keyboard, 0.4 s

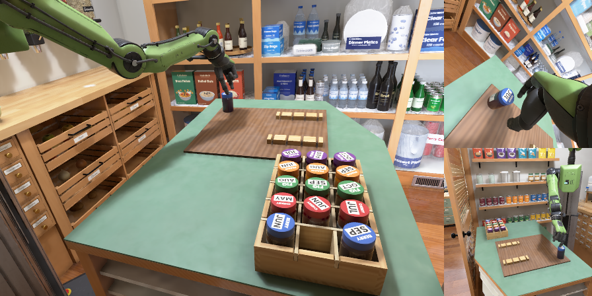R 5 284 1041, 25 97 -8, 30 0 95, 35, tips 15 13 124, 15 80 126, 7 44 74, -10 40 66. Base. Camera 1293, -4 46 89, 100 8 0

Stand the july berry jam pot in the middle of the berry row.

> a7 f1 w20 q2 l1 x1
